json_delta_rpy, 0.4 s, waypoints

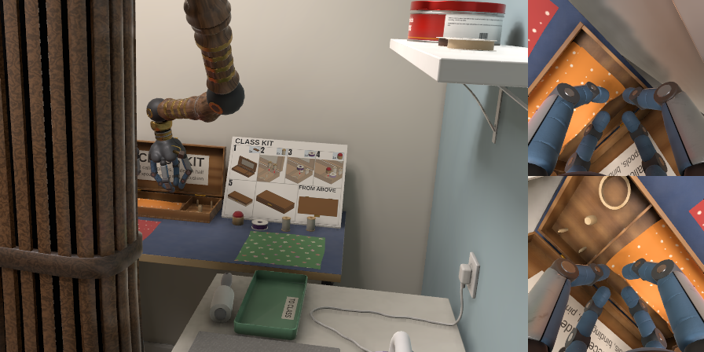R 702 68 96, 19 -12 -97, -10 98 -14, 31, tips 0 -26 179, 26 0 179, 0 25 178, -25 0 179. L 681 272 96, 16 15 -97, -10 98 14, 34, tips 0 27 179, 27 0 179, 0 -27 179, -27 0 179. Base. Camera -1178 -740 673, 94 24 -25, 26 -97 4

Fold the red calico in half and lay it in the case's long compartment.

{"right": {"position": {"x": -92.2, "y": -10.4, "z": 17.1}, "rotation": {"roll": -0.1, "pitch": 4.4, "yaw": -0.7}, "grip": 0.17, "thumb": {"thumb_x": 0.0, "thumb_y": -0.9, "thumb_z": 0.4}, "index": {"index_x": 1.4, "index_y": 0.0, "index_z": 0.6}, "middle": {"middle_x": 0.0, "middle_y": 1.8, "middle_z": 0.7}, "ring": {"ring_x": -1.2, "ring_y": 0.0, "ring_z": 0.6}}, "left": {"position": {"x": -91.6, "y": -7.3, "z": 17.2}, "rotation": {"roll": -0.7, "pitch": 4.4, "yaw": 0.4}, "thumb": {"thumb_x": 0.0, "thumb_y": -0.2, "thumb_z": -0.1}, "index": {"index_x": 0.0, "index_y": -0.1, "index_z": -0.1}, "middle": {"middle_x": 0.0, "middle_y": 0.1, "middle_z": 0.0}, "ring": {"ring_x": 0.0, "ring_y": 0.0, "ring_z": -0.1}}}
